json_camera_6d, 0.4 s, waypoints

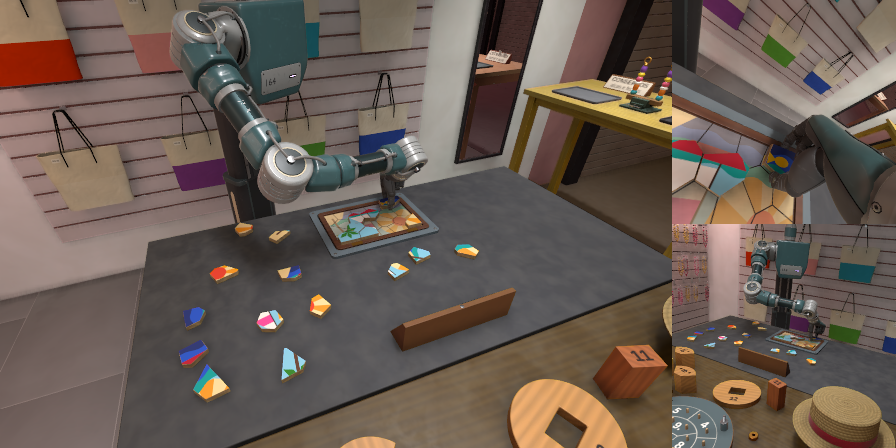R 154 -70 1024, 4 80 60, -15 -59 79, 24, tips 15 19 125, 15 71 126, 7 45 64, -10 42 57, -22 42 52. Base. Camera 562, -3 -82 -58
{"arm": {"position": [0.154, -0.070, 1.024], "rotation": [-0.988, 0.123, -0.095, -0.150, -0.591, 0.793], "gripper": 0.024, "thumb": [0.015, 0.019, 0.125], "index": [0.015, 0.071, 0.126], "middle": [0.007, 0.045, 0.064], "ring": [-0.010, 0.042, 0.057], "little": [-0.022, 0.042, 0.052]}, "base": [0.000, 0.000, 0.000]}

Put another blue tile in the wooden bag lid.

{"arm": {"position": [0.155, -0.067, 1.023], "rotation": [-0.988, 0.123, -0.094, -0.151, -0.631, 0.761], "gripper": 0.008, "thumb": [0.016, 0.027, 0.124], "index": [0.016, 0.063, 0.124], "middle": [0.007, 0.045, 0.064], "ring": [-0.010, 0.041, 0.058], "little": [-0.021, 0.041, 0.053]}, "base": [0.000, 0.000, 0.000]}
